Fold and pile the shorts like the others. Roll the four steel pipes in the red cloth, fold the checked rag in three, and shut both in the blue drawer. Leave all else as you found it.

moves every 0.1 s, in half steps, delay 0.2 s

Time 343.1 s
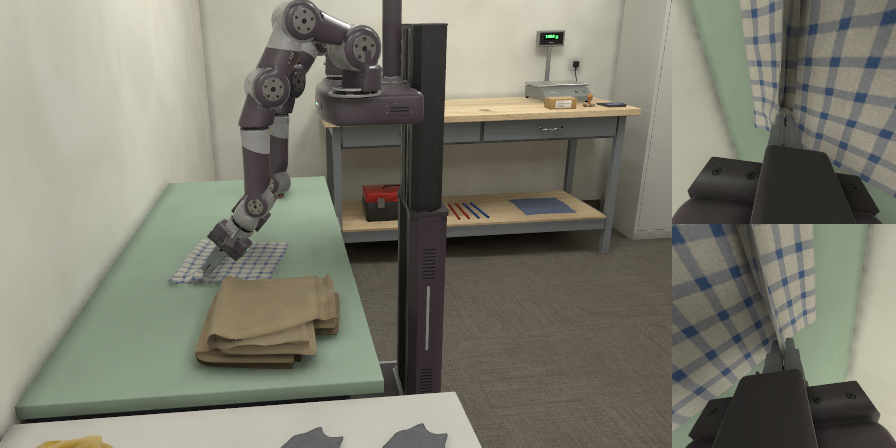C518 R422643660439575525424435508012e468533659 L415643600436577507574564478010e462531600

hold
R501498502500500500497
hold
hold
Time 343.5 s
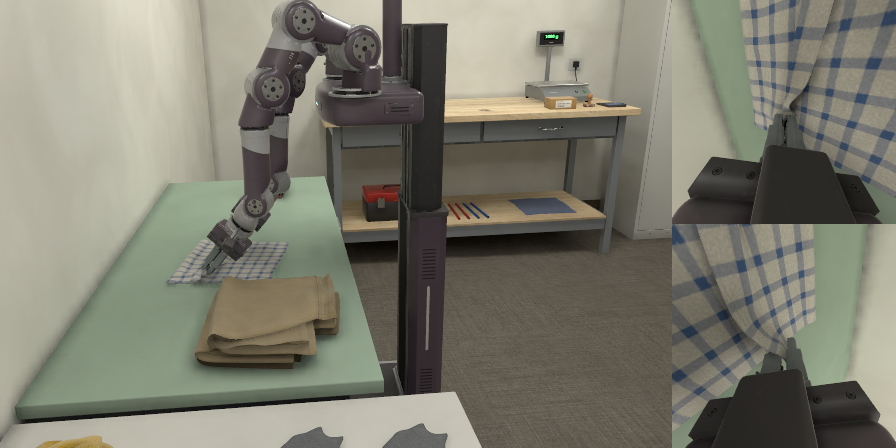C518 R422643660439575525424436508011e467533659 L415643600436577507574564478007e462531600

hold
hold
R503498501498500501508 L501496502500500500508
hold
hold
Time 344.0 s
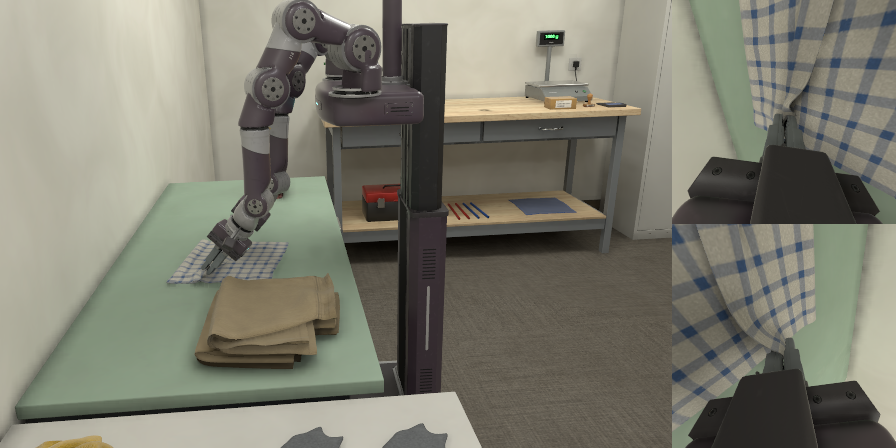C518 R422643660439575525424436508007e467533659 L415643600436577507574564478007e462531600

hold
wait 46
R501496502500500500507 L501498502498500501507
hold
hold
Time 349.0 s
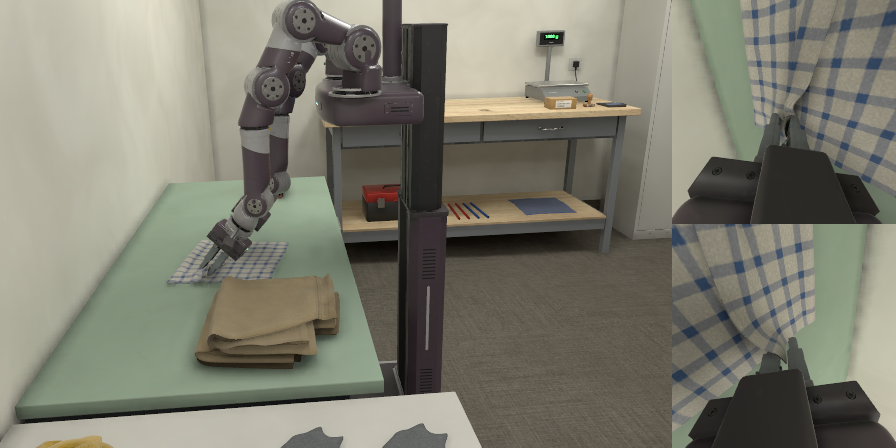C518 R422643660439575524424435509015e468533659 L415643600436577507574564478017e462530600

R502498504
R504498503 L504496503502500499500
R505498502499500498500 L505496502501500497500
R507498501498500496500 L508498498500498496500
R510498502499498494500 L511498499502496495500
